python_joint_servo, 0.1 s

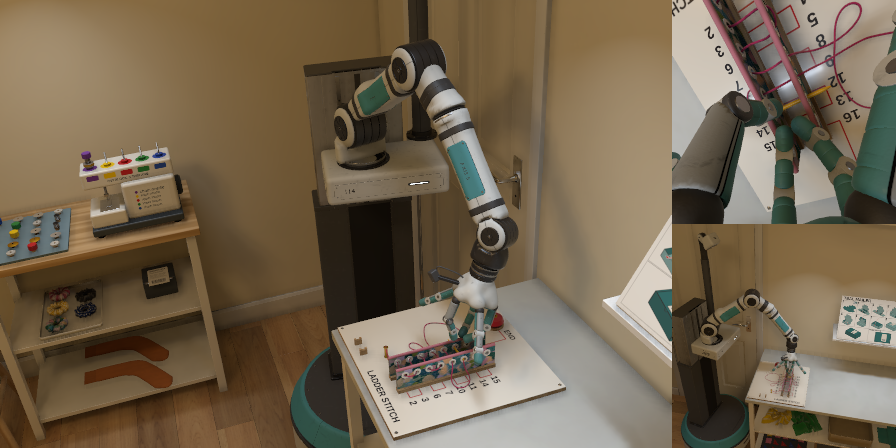R joints -24 46 97 -29 44 -64, 591 139 92, 8 -34 -94, -32 88 -34, 15, tips 0 -16 146, 113 -37 129, 9 12 147, -9 12 147, -112 -36 130. Torso joints 738. Base. Camera 1838 -166 1095, -88 4 -48, 9 99 -9
arm.servo_j([-0.410, 0.805, 1.694, -0.506, 0.772, -1.110])
arm.gripper.move(0.015)
arm.move_thumb(0.000, -0.016, 0.146)
arm.move_index(0.113, -0.037, 0.129)
arm.move_middle(0.009, 0.012, 0.147)
arm.move_ring(-0.009, 0.012, 0.147)
arm.move_little(-0.112, -0.036, 0.130)
torso.move(0.738)
base.move(0.000, 0.000, 0.000)

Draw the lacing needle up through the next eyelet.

arm.servo_j([-0.455, 0.726, 1.920, -0.796, 0.585, -0.932])
arm.move_thumb(0.000, -0.015, 0.146)
arm.move_index(0.113, -0.036, 0.129)
arm.move_ring(-0.009, 0.013, 0.147)
arm.move_little(-0.113, -0.037, 0.128)
